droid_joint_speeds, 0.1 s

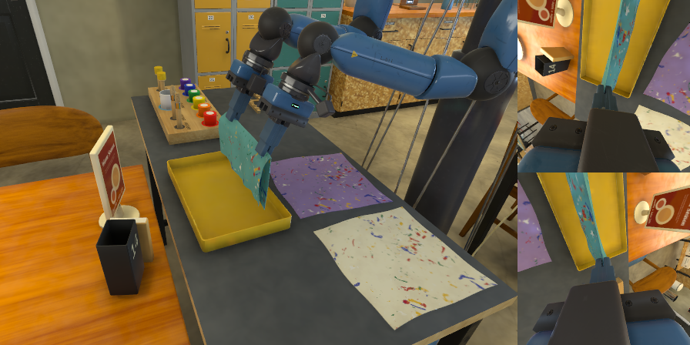R joints -12 4 101 -5 -79 -78, 548 -134 170, 43 0 -90, 90 1 43, 2. L joints -26 9 95 -11 -81 -64, 546 41 170, 43 1 -90, -90 -1 -43, 2. Torso joints 802. Base. Camera 821 587 509, -37 -75 -54, -91 41 5

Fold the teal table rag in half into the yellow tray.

[0.04, 0.27, -0.45, -0.03, 0.35, -0.02, 1.00, 0.11, 0.28, -0.47, -0.03, 0.36, -0.05, 1.00, 0.000, 0.000, 0.000, 0.00]
